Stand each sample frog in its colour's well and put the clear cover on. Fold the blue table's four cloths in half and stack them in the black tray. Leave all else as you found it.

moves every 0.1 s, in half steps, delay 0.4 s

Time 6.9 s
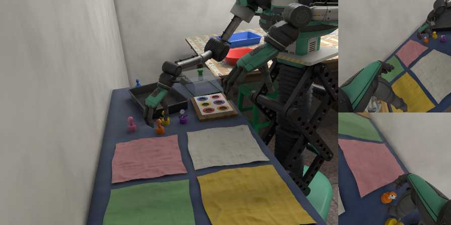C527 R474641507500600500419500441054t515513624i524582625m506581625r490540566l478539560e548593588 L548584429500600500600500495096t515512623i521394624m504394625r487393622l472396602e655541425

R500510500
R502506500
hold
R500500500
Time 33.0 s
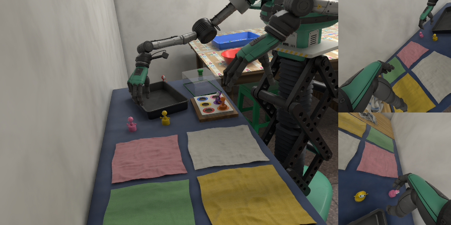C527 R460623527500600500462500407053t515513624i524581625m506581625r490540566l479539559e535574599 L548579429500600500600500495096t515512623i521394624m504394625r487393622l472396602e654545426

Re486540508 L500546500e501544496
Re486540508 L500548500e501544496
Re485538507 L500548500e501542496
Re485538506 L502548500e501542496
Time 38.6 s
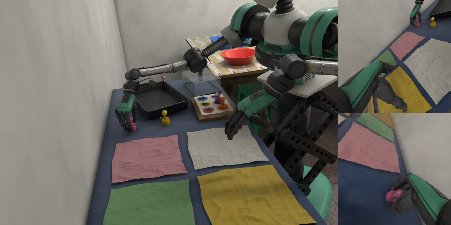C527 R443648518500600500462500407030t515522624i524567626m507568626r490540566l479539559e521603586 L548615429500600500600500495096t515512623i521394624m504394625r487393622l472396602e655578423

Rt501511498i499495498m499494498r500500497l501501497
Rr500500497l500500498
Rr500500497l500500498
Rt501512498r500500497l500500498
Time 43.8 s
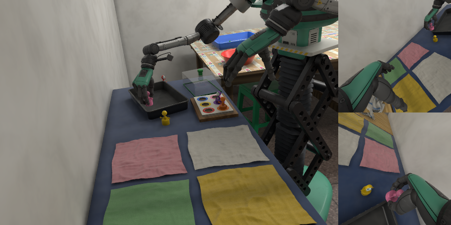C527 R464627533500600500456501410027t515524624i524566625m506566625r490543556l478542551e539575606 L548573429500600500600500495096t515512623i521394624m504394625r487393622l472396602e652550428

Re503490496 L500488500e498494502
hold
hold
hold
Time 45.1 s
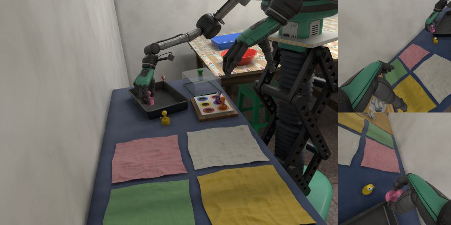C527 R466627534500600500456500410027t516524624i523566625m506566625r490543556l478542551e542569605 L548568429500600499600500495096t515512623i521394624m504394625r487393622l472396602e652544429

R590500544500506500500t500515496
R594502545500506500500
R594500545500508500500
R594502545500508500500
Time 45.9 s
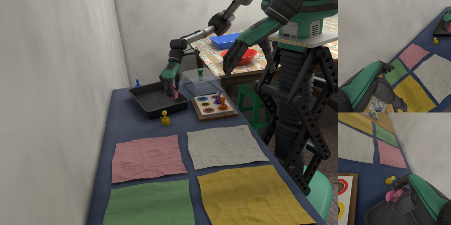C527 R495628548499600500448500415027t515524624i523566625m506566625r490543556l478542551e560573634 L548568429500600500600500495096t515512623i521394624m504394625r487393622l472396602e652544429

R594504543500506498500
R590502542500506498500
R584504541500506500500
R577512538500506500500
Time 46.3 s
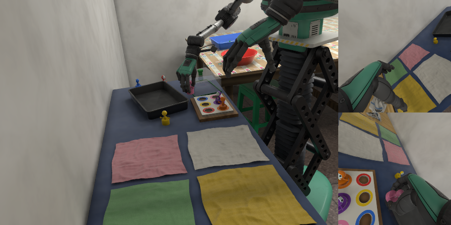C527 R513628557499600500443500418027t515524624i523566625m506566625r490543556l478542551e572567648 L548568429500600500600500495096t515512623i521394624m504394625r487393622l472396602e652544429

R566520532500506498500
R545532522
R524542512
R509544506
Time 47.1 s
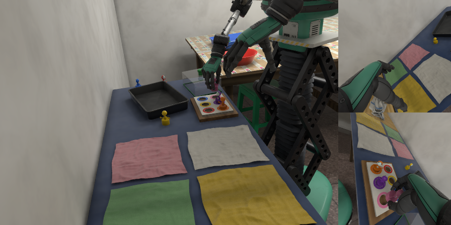C527 R541634570500600499437500422027t515524624i523566625m506566625r490543556l478542551e593558660 L548568429500600499600500495096t515512623i521394624m504394625r487393622l472396602e652544429

hold
hold
R500500500
R502502500
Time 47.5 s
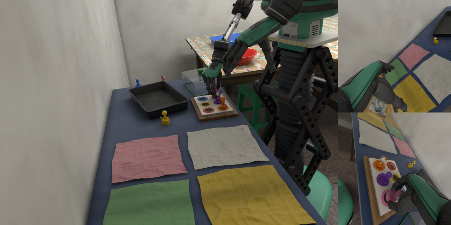C527 R542641570500600500437500422027t515524624i523566625m506566625r490543556l478542551e594561658 L548568429500600499600500495096t515512623i521394624m504394625r487393622l472396602e652544429

hold
R502502500
R500504500t500514497m500491497
R500506500
R500506500
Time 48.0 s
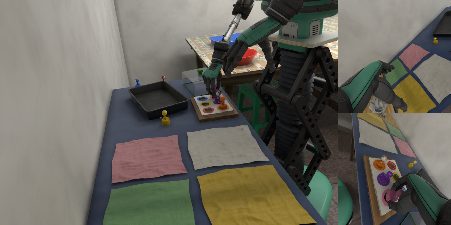C527 R542641570500600500437500422027t515524624i523566625m506566625r490543556l478542551e594561658 L548568429500600499600500495096t515512623i521394624m504394625r487393622l472396602e652544429

R500506500
R500506500
R502506500
R502506500
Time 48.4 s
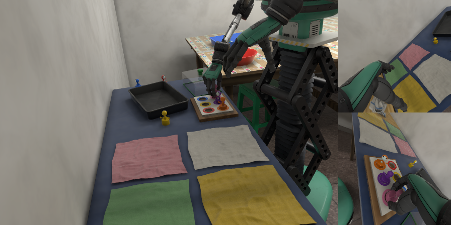C527 R542642570500600500437500422027t515524624i523566625m506566625r490543556l478542551e595561658 L548568429500600499600500495096t515512623i521394624m504394625r487393622l472396602e652544429

R500506500
R498506500
hold
R500500500
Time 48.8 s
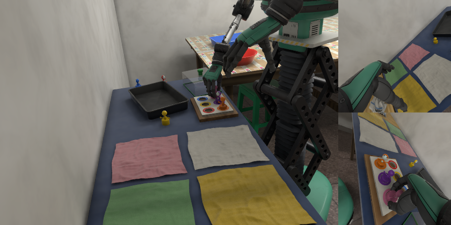C527 R542643570500600500437500422027t515524624i523565625m506566625r490543556l478542551e595562658 L548568429500600499600500495096t515512623i521394624m504394625r487393622l472396602e652544429

Ri500494499
hold
hold
Rt500507498i499497499m500496498
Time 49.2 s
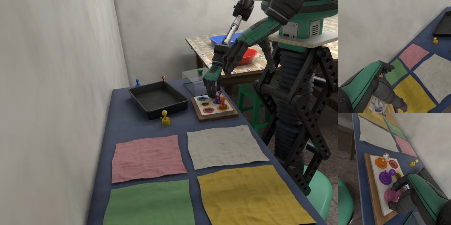C527 R542644570500600500437500422027t515524624i523565625m506566625r490543556l478542551e595562657 L548568429500600499600500495096t515512623i521394624m504394625r487393622l472396602e652544429

Rt501500500i499500500m500499500
Rt500499500i500501500m500501500
Rt500499500i500502500m500502500
Rt500499500i500503500m500502500
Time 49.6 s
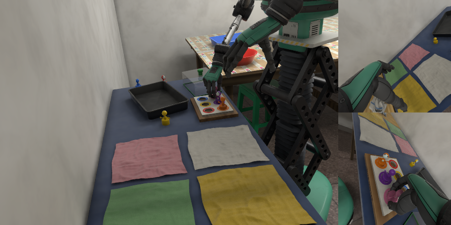C527 R542644570500600500437500422027t515524624i524565626m506566625r490543556l478542551e595562657 L548568429500600499600500495096t515512623i521394624m504394625r487393622l472396602e652544429

Rt500498500i500503500m500503500
Rt500492500i500511500m500509500r500498504l500500502
Rt500491500i500515500m500511500r500499503l500499503
Rt500494500i500514499m500508500r500498506l501497504
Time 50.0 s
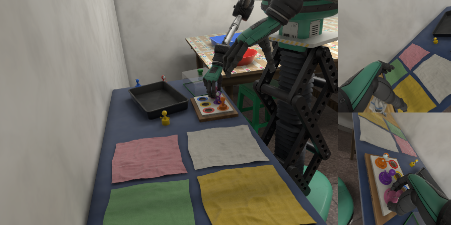C527 R542644570500600500437500422031t515521624i524566626m506567625r490543556l478542551e595562657 L548568429500600499600500495096t515512623i521394624m504394625r487393622l472396602e652544429

Rt500499500i500507499r500499504l501498505
Ri500499500r500500504l500500503
Ri500496501r500500502l500500503
Rr500500502
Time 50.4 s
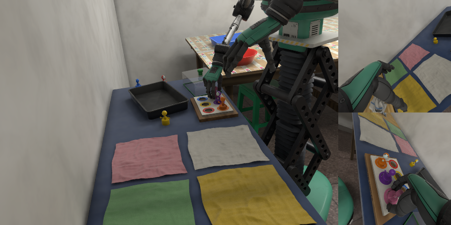C527 R542644570500600500437500422047t515515624i524577626m507576625r490542559l478541553e595562657 L548568429500600499600500495096t515512623i521394624m504394625r487393622l472396602e652544429

Ri500498500r500500502
Rr500500502l500500501
Rr500499501
Rr500499501
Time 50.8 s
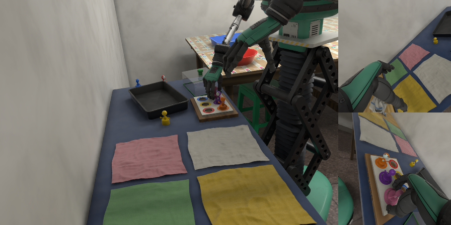C527 R542644570500600500437500422052t515514624i524582625m507579625r490541563l478539558e595562657 L548568429500600499600500495096t515512623i521394624m504394625r487393622l472396602e652544429

R500498500t500499500i500502500m500502500l501500500
R500490500
R500480500
R500466500
R500454500
R499438496
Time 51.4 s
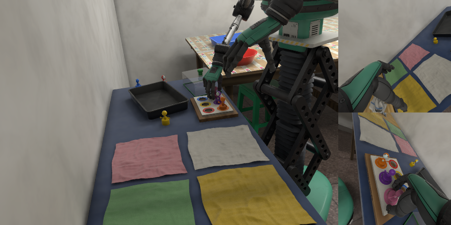C527 R542644570500600500437500422052t514513624i524580625m507580625r490540566l479539559e595562657 L548568429500600499600500495096t515512623i521394624m504394625r487393622l472396602e652544429

R493430493
R472434477500494500500
R448448461500488500500
R426470447500482500500
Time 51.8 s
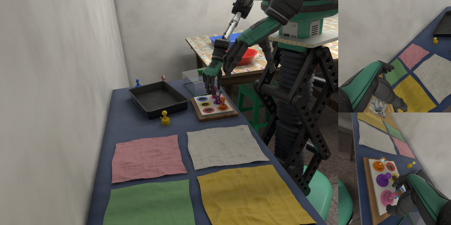C527 R542637570500600500437500422053t514513624i524581625m507581625r490540566l479539559e594559659 L548568429500600499600500495096t515512623i521394624m504394625r487393622l472396602e652544429

R417492441500480500500
R411502438500480500500
R412504436500480500500
R414502436500480500500e440550423
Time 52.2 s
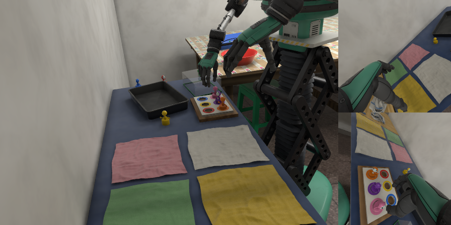C527 R535625565500600500442500419053t514513624i524581625m507581625r490540566l479539559e586556660 L548568429500600499600500495096t515512623i521394624m504394625r487393622l472396602e652544429

R414502436500480500500
R414502436500480500500
R412502436500480500500
R414502436498480502500
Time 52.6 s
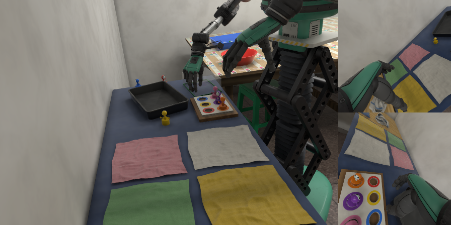C527 R518625552500600501454501411053t514513624i524581625m507581625r490540566l479539559e569564650 L548568429500600499600500495096t515512623i521394624m504394625r487393622l472396602e652544429

R414504436498480502500
R419506439500478502500
R426510445500478500500
R442528458500486500500
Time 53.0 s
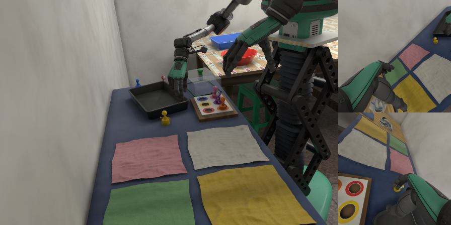C527 R500626540501600501467501405053t514513624i524581625m507581625r490540566l479539559e557571633 L548568429500600499600500495096t515512623i521394624m504394625r487393622l472396602e652544429

R458548471500492502500
R478560486500498502500
R490562496
R500556502
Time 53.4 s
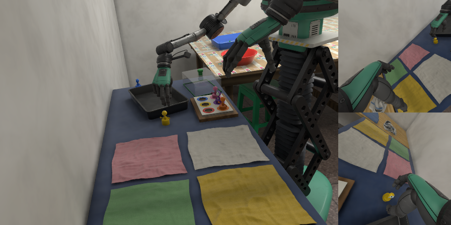C527 R484627528500600500482500402053t514513624i524581625m507581625r490540566l479539559e546571613 L548568429500600499600500495096t515512623i521394624m504394625r487393622l472396602e652544429

R502548502
R500538502
R500532502
R500522502
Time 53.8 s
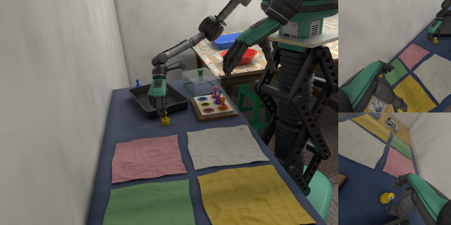C527 R480639525500600500484500401053t514513624i524581625m507581625r490540566l479539559e544571602 L548568429500600499600500495096t515512623i521394624m504394625r487393622l472396602e652544429

R500514500
R500508500
R500502500
hold
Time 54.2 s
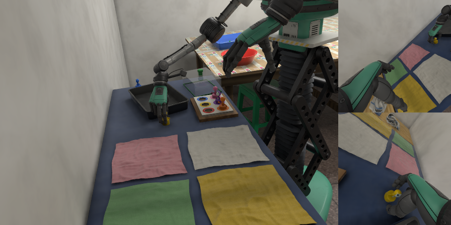C527 R480646525500600500484500401053t514513624i524581625m507581625r490540566l479539559e545573598 L548568429500600499600500495096t515512623i521394624m504394625r487393622l472396602e652544429

hold
hold
Rt501505500i500495500m500495500
hold
Rt500505500i500495500m500495500
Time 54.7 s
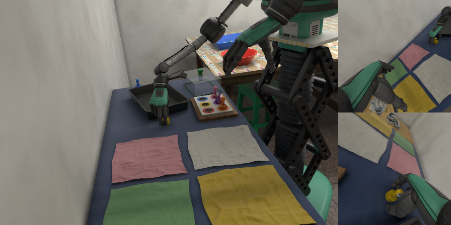C527 R480648525499600500484500401053t514513624i524581625m507581625r490540566l479539559e545573597 L548568429500600499600500495096t515512623i521394624m504394625r487393622l472396602e652544429

Rt500504500i500495500m500495500
Rt500504500i500495500m500495500
Rt500504500i500495500m500495500
Rt500504500i500495500m500495500
Rt500504500i500495500m500495500
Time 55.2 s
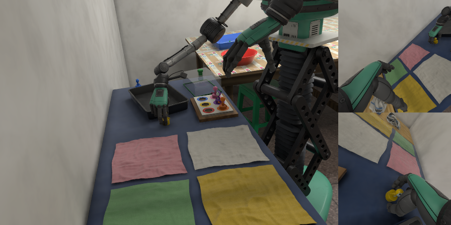C527 R480648525499600500484500401043t515518624i524576625m507576625r490540566l479539559e545573597 L548568429500600499600500495096t515512623i521394624m504394625r487393622l472396602e652544429

Rt500505500i500495500m500495500
Rt500500499i500495500m500494500
Rt500505499i500498499m500498499r500500499
Rt501512498i499497499m500497498r500500497l500500498
